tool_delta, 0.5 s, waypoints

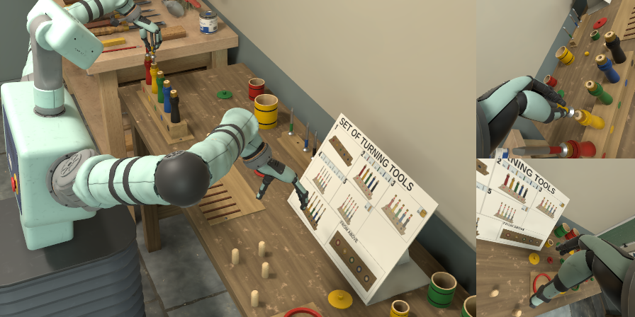R 95 880 1076, 0 100 0, 97 0 -25, 81, tips 13 -10 103, 18 89 104, 3 90 105. L -292 921 1930, 2 100 3, -100 2 6, 0, tips 13 -33 105, 21 -47 105, 5 -45 106. Base. Camera 1146, 0 58 81, 100 0 0

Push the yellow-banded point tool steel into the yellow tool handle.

R500500500500500500500t500500500 L501500520500499500500t501486495i497506498m499506497 B500500500
